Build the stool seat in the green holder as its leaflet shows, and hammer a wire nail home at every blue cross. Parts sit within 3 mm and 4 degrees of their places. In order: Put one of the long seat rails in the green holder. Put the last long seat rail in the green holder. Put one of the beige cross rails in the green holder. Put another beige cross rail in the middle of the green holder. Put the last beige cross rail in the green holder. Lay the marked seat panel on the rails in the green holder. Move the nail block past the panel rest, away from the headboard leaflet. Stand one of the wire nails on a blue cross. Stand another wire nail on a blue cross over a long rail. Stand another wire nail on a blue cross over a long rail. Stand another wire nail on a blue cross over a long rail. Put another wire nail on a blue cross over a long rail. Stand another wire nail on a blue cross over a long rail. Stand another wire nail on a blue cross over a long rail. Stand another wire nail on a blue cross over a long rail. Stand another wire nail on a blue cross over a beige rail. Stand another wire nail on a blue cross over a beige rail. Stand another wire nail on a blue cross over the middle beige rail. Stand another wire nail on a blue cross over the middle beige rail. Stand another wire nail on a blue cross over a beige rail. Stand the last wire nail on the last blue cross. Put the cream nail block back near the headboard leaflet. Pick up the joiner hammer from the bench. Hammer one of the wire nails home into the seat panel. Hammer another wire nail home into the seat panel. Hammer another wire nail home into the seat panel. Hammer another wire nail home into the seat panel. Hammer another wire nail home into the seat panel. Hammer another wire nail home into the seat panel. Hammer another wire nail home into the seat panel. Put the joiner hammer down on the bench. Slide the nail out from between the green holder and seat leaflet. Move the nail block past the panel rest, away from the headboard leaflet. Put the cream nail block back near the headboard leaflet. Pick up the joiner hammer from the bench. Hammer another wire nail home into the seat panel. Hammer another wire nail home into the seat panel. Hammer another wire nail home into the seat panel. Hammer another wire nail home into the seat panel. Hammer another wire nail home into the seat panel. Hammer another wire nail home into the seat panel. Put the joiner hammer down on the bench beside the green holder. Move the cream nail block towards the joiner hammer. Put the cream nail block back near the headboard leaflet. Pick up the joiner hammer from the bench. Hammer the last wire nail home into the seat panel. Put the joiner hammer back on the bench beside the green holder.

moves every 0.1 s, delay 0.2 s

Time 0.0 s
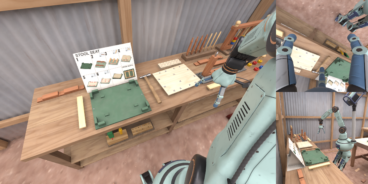C551 R597620351500600500407500464142t500418647i571541647m429541647e559510289 E479551

hold
R500496501
R499489502e501489500
R499482502501500500500e502479501
R499482502e504475502
R500491500499500500500e504484503
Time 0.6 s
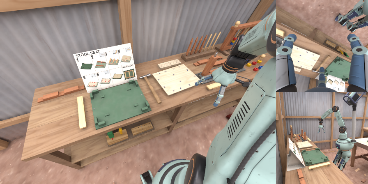C551 R596619352500600500407500464142t500418647i571541647m429541647e558510289 E479551

R501499497
hold
hold
hold
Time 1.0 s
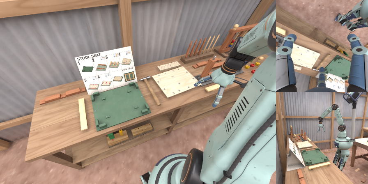C551 R596621352500600500407500464142t500418647i571541647m429541647e560509289 E479551

hold
R499489502t500508500i493496500m507496500
R496477501500501500500t500512500i490494500m510494500
R483471505500506500500t500511500i490495500m510494500
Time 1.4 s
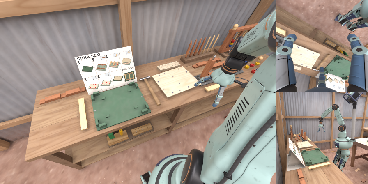C551 R596620352500600500407500464142t500418647i571541647m429541647e560509289 E479551

R468472512499511500500t500509499i491495499m509495499
R453483519499515500500t500506500i491495500m509495500
R443494523500518500500t500505500i491494500m510495500
R440500523500519501500t500505500i490494500m510494500
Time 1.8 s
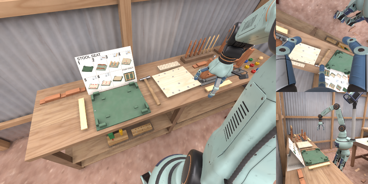C551 R589609355500600500404500472121t500431647i559534647m441534647e555507285 E479551

R440500523500519501500t500507500i490494500m510494500
R440500523500519501500t500508500i490494500m510494500
R439501524500520501500t500508500i490494500m510494500
R439501524500520501500t500508500i496498500m504498500
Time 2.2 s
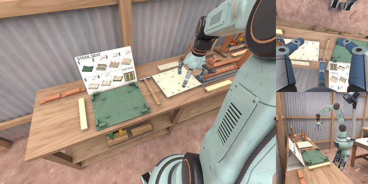C551 R560608366501600500400501504095t500440647i546526647m454526647e549507287 E479551

R438501524501520501500t500508500i496498500m504498500
R439501524501519501500t500509500i497499500
R440501523500519501500t500500499i498499500
R440501524500519501500t500508499i486492497m514492497
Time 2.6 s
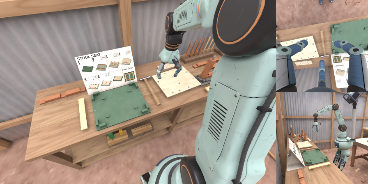C551 R533608376501600500406501533078t500450647i539523647m461523647e542511295 E479551

R439501524500520501500t500504500i499499500m501499500
R438501524501520501500t500510499i490494498m510494498
R438501524501520501500t500501501i506503501m494503501
R439501524501519501500
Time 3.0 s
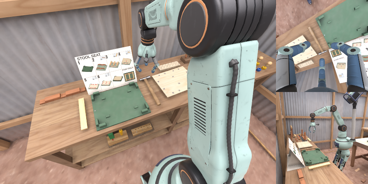C551 R506608385501600499420501559063t500457646i532519646m468519646e533517305 E479551

R439501525500519501500
R439501525500520501500t500499500
R441503524501519501500
R449511520501516501500
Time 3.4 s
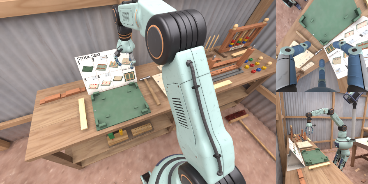C551 R479608395501600499441501580069t500457647i536521647m464521647e519530317 E479551

R460519516501512501500
R477523510500507501500
R491522504500503501500
R499513501
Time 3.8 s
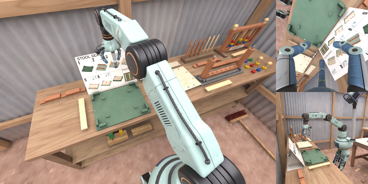C551 R461611402500600499458501591070t500457647i537521647m463521647e506553328 E479551

hold
R500500501
hold
hold
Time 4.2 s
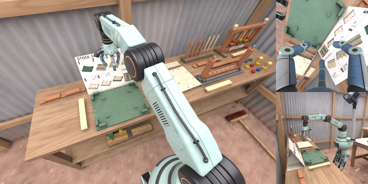C551 R458617403499600499461500592070t500457647i537521647m463521647e504556330 E479551

hold
B501503500
B503508500
B506515500
B509520501
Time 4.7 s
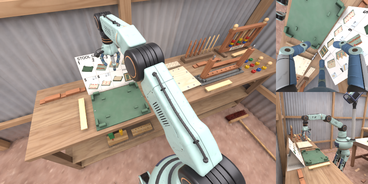C551 R458617403499600499461500592070t500457647i537521647m463521647e504556330 E479551

B511525501
B512529501
B513532500
B514534500
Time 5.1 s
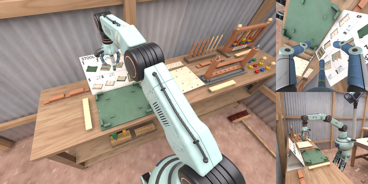C551 R458617403499600499461500592070t500457647i537521647m463521647e504556330 E479551

B514535501
B514534501
B514533501
B513532501
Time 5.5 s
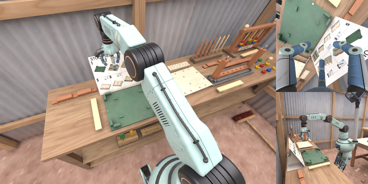C551 R458617403499600499461500592070t500457647i537521647m463521647e502556330 E479551

B511529501
B510525500
B508519500
B506514500
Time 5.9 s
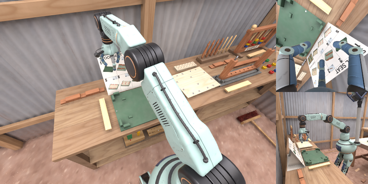C551 R458617403499600499461500592070t500457647i537521647m463521647e503556329 E479551

B503508500
hold
B500501500
B501501501
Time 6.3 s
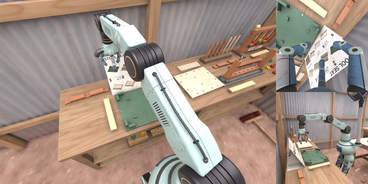C551 R458618403500600499461500592070t500457647i537521647m463521647e505556329 E479551

B501503501
B502504500
B502505500
B502505500
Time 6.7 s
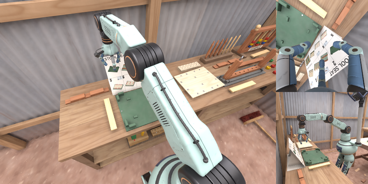C551 R458617403499600499461500592070t500457647i537521647m463521647e504556330 E479551

B502506500
B503507500
B503508500
B504508500
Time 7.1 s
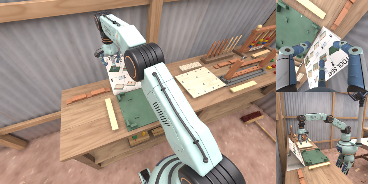C551 R458617403499600499461500592070t500457647i537521647m463521647e504556330 E479551

B504508500
B504509500
B504509500
B504509500
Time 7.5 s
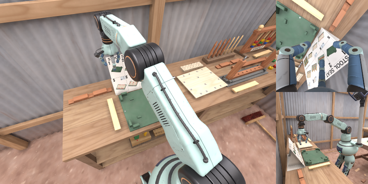C551 R458617403499600499461500592070t500457647i537521647m463521647e504556330 E479551

B503510501
B504510501
B504510500
B504510500
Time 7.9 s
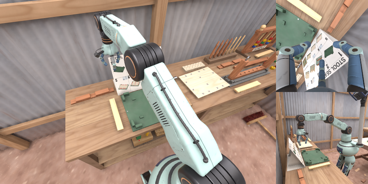C551 R458617403499600499461500592070t500457647i537521647m463521647e504556329 E479551

B504509500
B504509500
B503509500
B503508500
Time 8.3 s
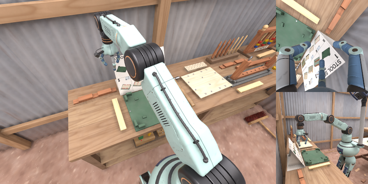C551 R458617403499600499461500592070t500457647i537521647m463521647e504556330 E479551

B503508500
B503507500
B503506501
B503506501
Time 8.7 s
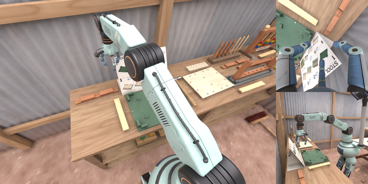C551 R458617403499600499461500592070t500457647i537521647m463521647e504556330 E479551

B502505500
B501504500
B501503500
hold
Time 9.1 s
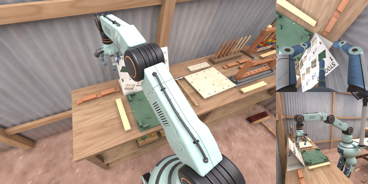C551 R458617403499600499461500592070t500457647i537521647m463521647e504556330 E479551

B501501500
hold
hold
hold
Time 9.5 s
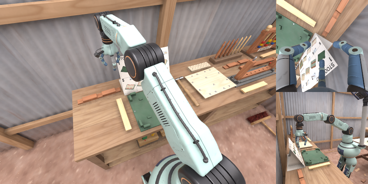C551 R458617403499600499461500592070t500457647i537521647m463521647e504556330 E479551

B500501500
B500502500
hold
B501502500
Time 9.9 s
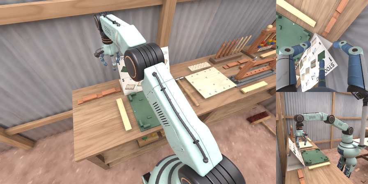C551 R458617403499600499461500592070t500457647i537521647m463521647e504556330 E479551

B502503500
hold
B501503500
B501503500
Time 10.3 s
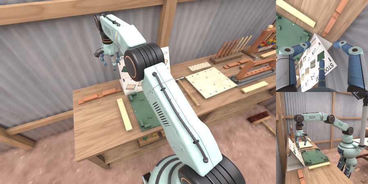C551 R458617403499600499461500592070t500457647i537521647m463521647e504556330 E479551

B501503500
B502504500
B502504500
B502504500
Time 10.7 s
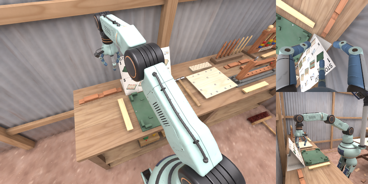C551 R458617403499600499461500592070t500457647i537521647m463521647e504556330 E479551

B501504500
B501505500
B502505500
B502505500
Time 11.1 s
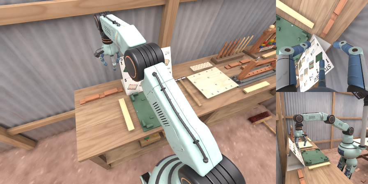C551 R458617403499600499461500592070t500457647i537521647m463521647e504556330 E479551

B502505500
B502505500
B502504500
B502504500
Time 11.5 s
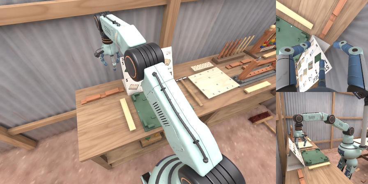C551 R458617403499600499461500592070t500457647i537521647m463521647e505556330 E479551

B502505501
B502506501
B502505500
B502505500
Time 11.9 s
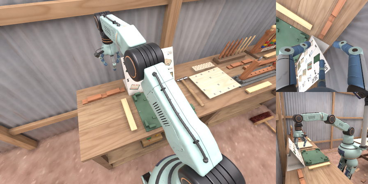C551 R458617403499600499461500592070t500457647i537521647m463521647e504556330 E479551

B502505500
B502505500
B502504500
B502504500
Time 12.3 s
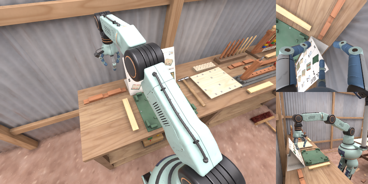C551 R458617403499600499461500592070t500457647i537521647m463521647e504556330 E479551

B502504500
B502504500
B502504500
B502504500
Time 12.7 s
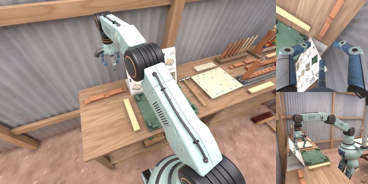C551 R458617403499600499461500592070t500457647i537521647m463521647e504556330 E479551

B501504500
B501503500
B501503500
B501503500
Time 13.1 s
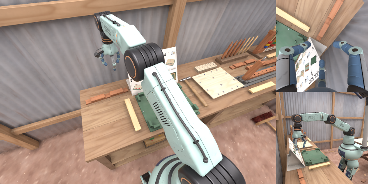C551 R458617403499600499461500592070t500457647i537521647m463521647e504556330 E479551

hold
B501502500
hold
B501502500
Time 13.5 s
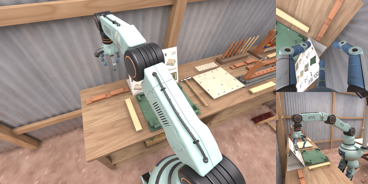C551 R458617403499600499461500592070t500457647i537521647m463521647e505556330 E479551

hold
hold
hold
B501502500
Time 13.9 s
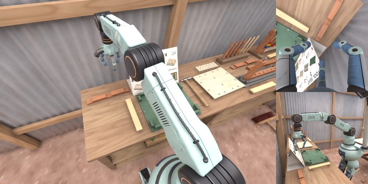C551 R458617403499600499461500592070t500457647i537521647m463521647e504556330 E479551

B503508501
B506516501
B508520500
B508518500
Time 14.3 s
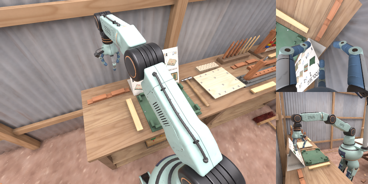C551 R458617403499600499461500592070t500457647i537521647m463521647e504557330 E479551

B504510500
hold
hold
hold
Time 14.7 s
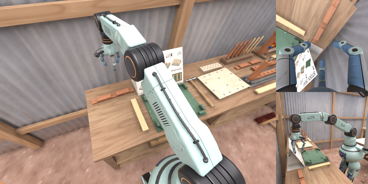C551 R459618403500600499461501592070t500457647i537521647m463521647e506556329 E479551

hold
hold
hold
hold
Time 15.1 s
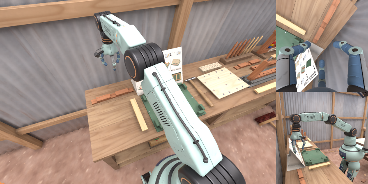C551 R458617403499600499461500592070t500457647i537521647m463521647e505556330 E479551

R504507501
R508517502501500499500
R506530502
R502541501
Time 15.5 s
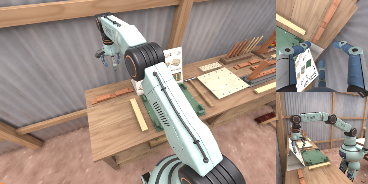C551 R459620404500600500461500592070t500457647i537521647m463521647e505556330 E479551

R500553500
R500558500
R500560500
R500558500
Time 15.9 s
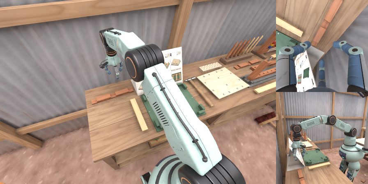C551 R460640404500600500461500592070t500457647i537521647m463521647e505558331 E479551

R500552500
R500545500
R500534500
R500523500
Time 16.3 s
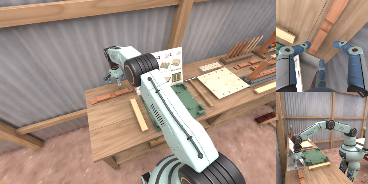C551 R460664404500600500461500592070t500457647i537521647m463521647e503569334 E479551

R500511500
hold
hold
hold
